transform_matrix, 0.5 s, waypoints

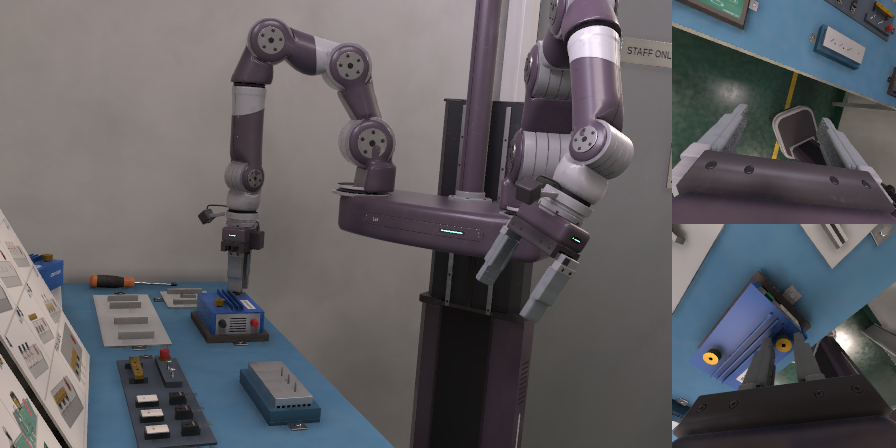R 241 -361 80, 1 0 -100, -93 -37 -1, 28. L 420 300 216, 21 -38 -90, -47 -85 25, 94. Base. Camera 1382 687 431, -81 -57 -14, -59 81 7
right matrix: 0.374 -0.928 0.006 0.241 -0.928 -0.374 0.000 -0.361 0.002 -0.006 -1.000 0.080; gripper: 0.028
left matrix: 0.858 -0.467 0.213 0.420 -0.368 -0.849 -0.379 0.300 0.358 0.247 -0.901 0.216; gripper: 0.094
base: 0.000 0.000 0.000

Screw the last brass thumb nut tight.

right matrix: 0.373 -0.928 0.006 0.240 -0.928 -0.373 0.000 -0.361 0.002 -0.006 -1.000 0.080; gripper: 0.011
left matrix: 0.858 -0.467 0.213 0.420 -0.368 -0.849 -0.380 0.300 0.358 0.248 -0.900 0.216
